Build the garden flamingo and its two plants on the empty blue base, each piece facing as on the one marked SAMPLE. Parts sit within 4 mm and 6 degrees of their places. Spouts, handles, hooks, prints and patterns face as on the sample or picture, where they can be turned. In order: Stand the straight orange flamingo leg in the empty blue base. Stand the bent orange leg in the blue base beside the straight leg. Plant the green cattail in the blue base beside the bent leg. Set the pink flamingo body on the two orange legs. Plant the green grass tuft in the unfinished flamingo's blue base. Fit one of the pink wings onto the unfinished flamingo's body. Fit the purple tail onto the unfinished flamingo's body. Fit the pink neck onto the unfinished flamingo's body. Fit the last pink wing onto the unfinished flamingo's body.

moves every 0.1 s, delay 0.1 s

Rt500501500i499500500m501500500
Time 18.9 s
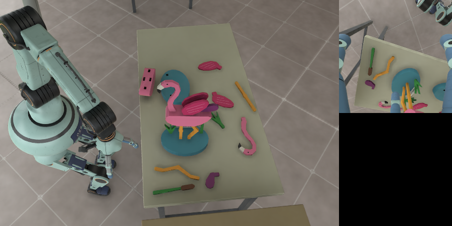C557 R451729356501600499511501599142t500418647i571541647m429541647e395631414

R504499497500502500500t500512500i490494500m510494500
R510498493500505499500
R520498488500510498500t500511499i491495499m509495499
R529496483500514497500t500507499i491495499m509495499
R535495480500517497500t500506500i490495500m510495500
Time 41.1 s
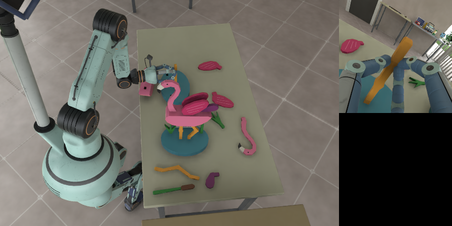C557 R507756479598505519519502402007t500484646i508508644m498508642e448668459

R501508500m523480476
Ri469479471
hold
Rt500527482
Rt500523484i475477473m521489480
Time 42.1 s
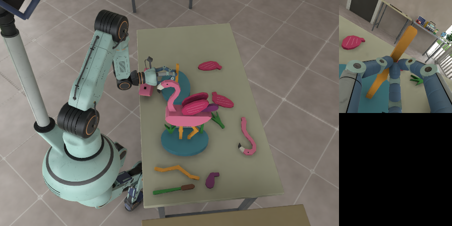C557 R507759479598506519519501402003t500485646i508507647m497500644e448669460

Ri496495500m500502503
Rt500512494i484489489m511495493
Rt500504500i496496498m500502502
R500500500t500494501i511505499m485511502
R497500499t500484501i519510499m478516502
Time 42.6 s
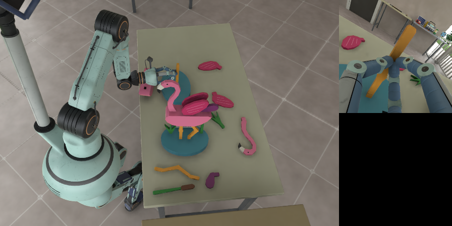C557 R507759479598506519519501402003t500486646i508506648m495500645e448669460

R494499499
R493499499m486509501
R494499500m494503500
R497499500m498501500
hold
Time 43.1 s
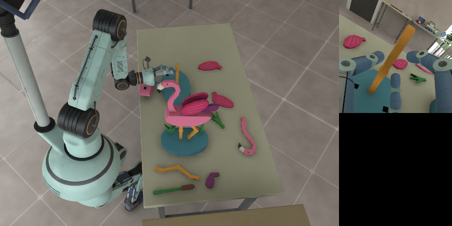C557 R504758479598506519519501402042t500471647i525515647m475514647e446668461

hold
R490499497501500500500
R483497493503501500500
R488491487508503499500
R499486481514505499500t500499500i501500500m499501500
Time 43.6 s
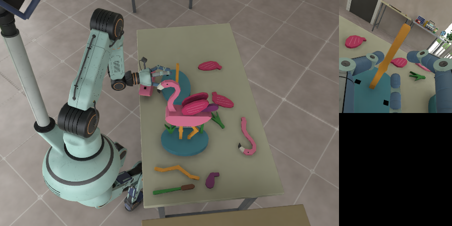C557 R500756475598504517517507402042t500471647i525515647m475514647e443667461

R506484479517506500500
R509484480518506500500
R511485481518506499500
R512485481518506498500
R511486481518506498500
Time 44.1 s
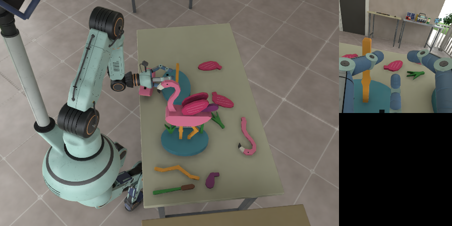C557 R504748464600498507507539408044t500470647i526515647m474515647e446662456

R511486481518506498500
R511486482518506498500
R512487482518506497500
R511488483518505497500
R511488483517505497500
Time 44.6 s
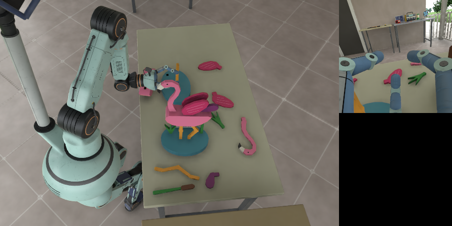C557 R510740453600493495501568426044t500470647i526515647m474515647e449658451

R511488483517506497500
R511489484518505496500
R510490484518505496500
R510490485518505496500
R510491486517505496500
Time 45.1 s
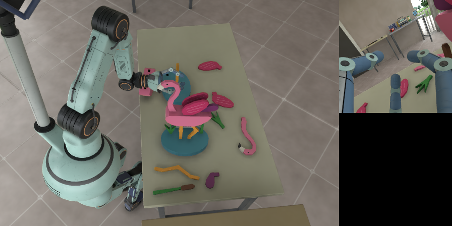C557 R516734444598489482501588453044t500470647i526515647m474515647e451655445

R510492486517505495500
R511493487518505495500
R511494488518505495500
R510495489518506495500
R510496490517506496500
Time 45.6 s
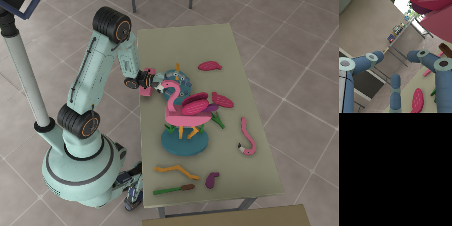C557 R521730436594487468508598485044t500470647i526515647m474515647e453653442

R511496491517505496500
R512497492517505495500
R511499493517506495500
R511500495517506495500
R512500496517506495500
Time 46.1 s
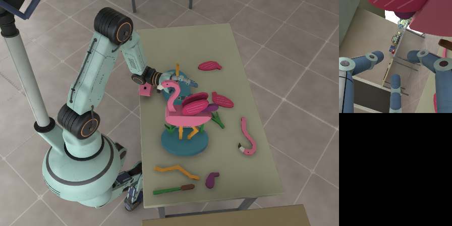C557 R527729432589491455518597515044t500470647i526515647m474515647e455652439

R512501496517506495500
R513502497518506496500
R513503498517506496500
R513503498517506495500
R514504499517507495500
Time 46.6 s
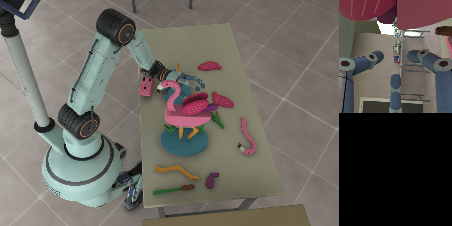C557 R534731429582499443531585542044t500470647i526515647m474515647e458653438

R514505500517507496500
R514505500517507496500
R514505500517507496500
R514505500517507496500
R515506500516508496500
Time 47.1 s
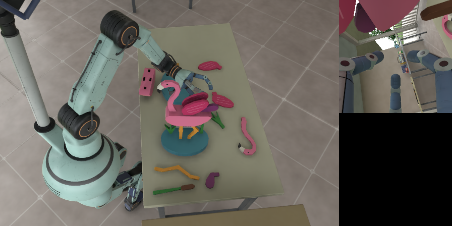C557 R542734429574512434545565562044t500470647i526515647m474515647e461654437

R515506500516508496500
R516506499516508496500
R516506499516508496500
R516506498516509496500
R516506497516509496500
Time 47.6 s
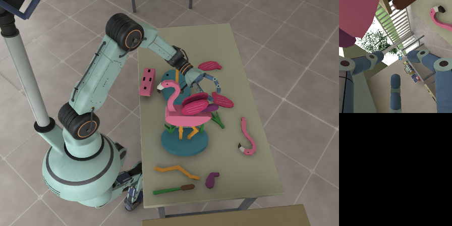C557 R550738428564527428561540569044t500470647i526515647m474515647e465657436

R517505495516509496500
R517505493515510496500
R517505491515511496500
R517505490515511496500
R517504488515511496500
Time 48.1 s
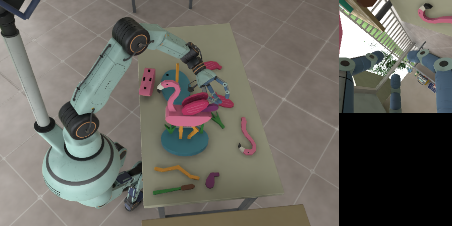C557 R559741424552543426576515563044t500470647i526515647m474515647e470659433

R517503486514511496500
R517503484514512496500
R516504483514512496500
R515503481514512496500
R514503480513512496500
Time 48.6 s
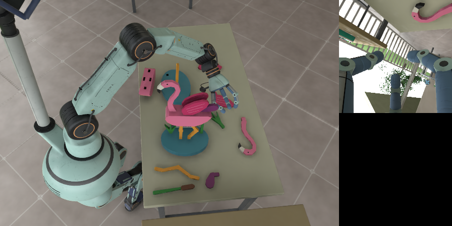C557 R567743414540558429589493545044t500470647i526515647m474515647e476660427

R514503477513513495500
R513503477513513495500
R511503476513513496500
R510504475512513496500
R509504474512513495500
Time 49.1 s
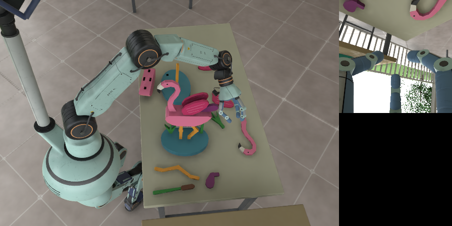C557 R573745401529571436596477518044t500470647i526515647m474515647e481662419

R508504474512514495500
R506504474512514496500
R504505474512514496500
R502506474512514495500
R500507474511514495500
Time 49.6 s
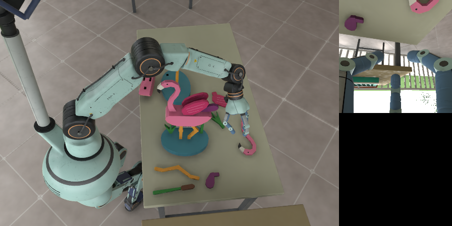C557 R576748389521581446594468489044t500470647i526515647m474515647e484662411

R499507475511515496500
R497508476511515496500
R495508478510515496500
R493509479510515496500
R491510480510516496500
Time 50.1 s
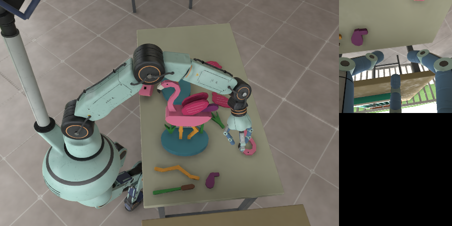C557 R573753375515590460582466454044t500470647i526515647m474515647e485660401

R489510480510516497500
R487510482509516497500
R487511485508515498500
R492507491505509499500
R497502497
